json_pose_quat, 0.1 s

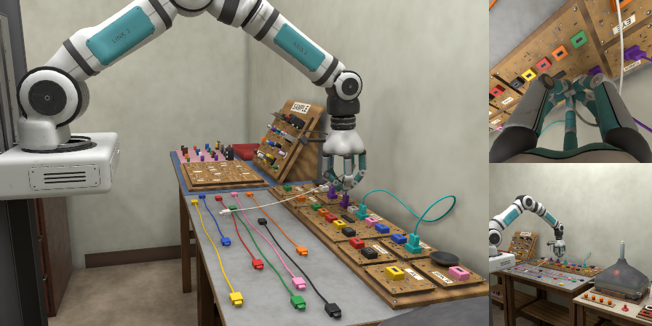R 715 -14 98, 7 3 -100, 100 5 8, 6, tips 0 -11 144, 14 0 141, 5 10 141, -6 9 141, -14 -2 141. Base. Camera 237 -888 373, 24 95 -22, 97 -24 0
{"arm": {"position": [0.715, -0.014, 0.098], "rotation": [0.016, 0.689, 0.724, 0.037], "gripper": 0.006, "thumb": [0.000, -0.011, 0.144], "index": [0.014, 0.000, 0.141], "middle": [0.005, 0.010, 0.141], "ring": [-0.006, 0.009, 0.141], "little": [-0.014, -0.002, 0.141]}, "base": [0.000, 0.000, 0.000]}

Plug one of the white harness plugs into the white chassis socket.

{"arm": {"position": [0.750, -0.004, 0.088], "rotation": [0.018, 0.704, 0.708, 0.042], "gripper": 0.030, "thumb": [0.000, 0.019, 0.118], "index": [-0.021, 0.007, 0.108], "middle": [-0.015, -0.020, 0.106], "ring": [0.014, -0.020, 0.107], "little": [0.022, 0.005, 0.109]}}
